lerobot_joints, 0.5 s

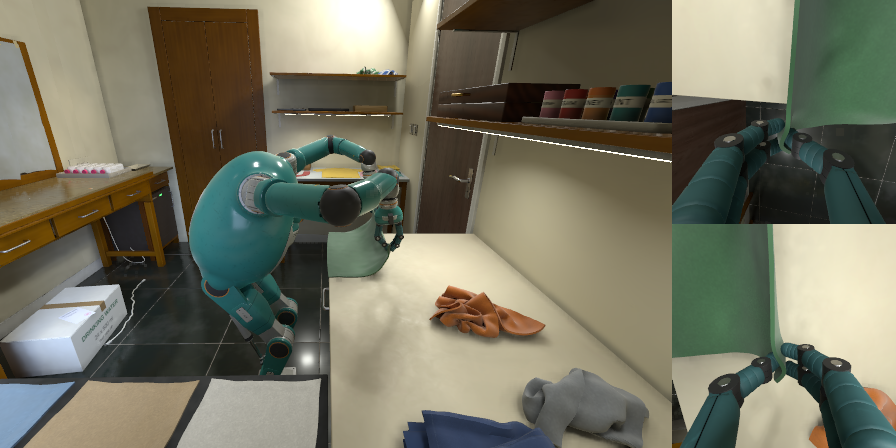R joints 103 77 -67 118 -87 82 -116, 483 -198 914, 14 9 -99, 99 0 14, 0, tips 0 -11 147, 12 5 147, -12 5 147. L joints 114 79 -82 118 -85 75 -116, 484 200 913, 15 -8 -99, -99 0 -15, 0, tips 0 6 147, 12 -7 148, -12 -4 147. Torso joints 398. Base. Camera 262 -1129 1347, 4 93 -36, 100 -3 1
{"right_j1.pos": 103.0, "right_j2.pos": 77.3, "right_j3.pos": -67.4, "right_j4.pos": 117.7, "right_j5.pos": -86.9, "right_j6.pos": 82.1, "right_j7.pos": -115.5, "right_grip.pos": 0, "right_thumb_x.pos": 0.0, "right_thumb_y.pos": -10.9, "right_thumb_z.pos": 146.9, "right_index_x.pos": 11.5, "right_index_y.pos": 4.5, "right_index_z.pos": 146.7, "right_middle_x.pos": -11.5, "right_middle_y.pos": 4.7, "right_middle_z.pos": 147.4, "left_j1.pos": 113.9, "left_j2.pos": 79.2, "left_j3.pos": -81.7, "left_j4.pos": 118.1, "left_j5.pos": -84.7, "left_j6.pos": 75.5, "left_j7.pos": -115.6, "left_grip.pos": 0, "left_thumb_x.pos": 0.0, "left_thumb_y.pos": 6.4, "left_thumb_z.pos": 146.6, "left_index_x.pos": 11.5, "left_index_y.pos": -7.2, "left_index_z.pos": 147.5, "left_middle_x.pos": -11.5, "left_middle_y.pos": -4.5, "left_middle_z.pos": 147.1, "t1.pos": 397.6, "forward.pos": 0.0, "left.pos": 0.0, "turn_left.pos": 0.0}

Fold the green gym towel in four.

{"right_j1.pos": 102.0, "right_j2.pos": 72.4, "right_j3.pos": -68.5, "right_j4.pos": 108.0, "right_j5.pos": -89.8, "right_j6.pos": 81.1, "right_j7.pos": -120.7, "right_grip.pos": 0, "right_thumb_x.pos": 0.0, "right_thumb_y.pos": 21.6, "right_thumb_z.pos": 126.1, "right_index_x.pos": 11.5, "right_index_y.pos": -19.1, "right_index_z.pos": 133.8, "right_middle_x.pos": -11.5, "right_middle_y.pos": -19.5, "right_middle_z.pos": 133.2, "left_j1.pos": 112.9, "left_j2.pos": 74.1, "left_j3.pos": -83.6, "left_j4.pos": 107.7, "left_j5.pos": -85.5, "left_j6.pos": 73.6, "left_j7.pos": -121.9, "left_grip.pos": 0, "left_thumb_x.pos": 0.0, "left_thumb_y.pos": -9.8, "left_thumb_z.pos": 137.9, "left_index_x.pos": 11.5, "left_index_y.pos": 6.5, "left_index_z.pos": 141.5, "left_middle_x.pos": -11.5, "left_middle_y.pos": 7.8, "left_middle_z.pos": 141.2, "t1.pos": 397.3, "forward.pos": 0.0, "left.pos": 0.0, "turn_left.pos": 0.0}
